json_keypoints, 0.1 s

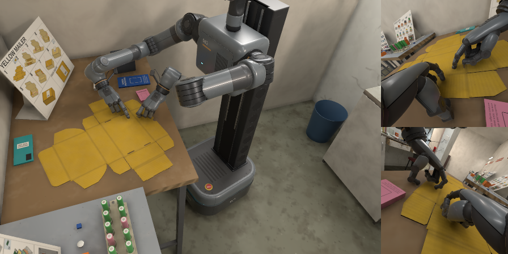R 497 -200 795, -16 22 -96, 7 97 21, 0, tips 35 77 94, 30 110 121, 6 40 64, -13 38 59. L 408 -117 802, 20 -20 -96, -88 -48 -8, 30, tips 17 -15 108, 27 -78 109, 6 -44 75, -13 -40 67. Base. Camera 825 778 1743, -42 -55 -72, -82 57 5
{"right": {"points": [516.9, -226.8, 910.6, 496.6, -209.9, 793.1, 497.9, -190.4, 797.4], "thumb": [35.5, 77.3, 94.1], "index": [29.5, 109.8, 120.6], "middle": [5.6, 40.2, 64.3], "ring": [-13.0, 37.6, 59.3]}, "left": {"points": [384.1, -92.8, 917.2, 386.6, -129.2, 800.2, 430.3, -105.4, 804.4], "thumb": [17.0, -14.6, 107.8], "index": [26.8, -78.0, 109.3], "middle": [5.6, -43.9, 74.9], "ring": [-13.1, -40.2, 66.9]}, "base": [0.0, 0.0, 0.000]}

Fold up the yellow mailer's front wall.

{"right": {"points": [517.0, -223.8, 900.5, 495.8, -211.7, 782.6, 497.0, -192.0, 786.1], "thumb": [35.4, 76.7, 94.2], "index": [28.6, 97.7, 124.5], "middle": [5.6, 40.4, 64.9], "ring": [-12.8, 37.6, 59.3]}, "left": {"points": [396.4, -92.7, 910.2, 399.7, -127.7, 792.8, 443.3, -103.7, 797.5], "thumb": [17.8, -14.9, 108.5], "index": [27.5, -78.0, 109.3], "middle": [5.6, -44.3, 74.7], "ring": [-13.1, -39.6, 66.6]}, "base": [0.1, 0.0, 0.000]}
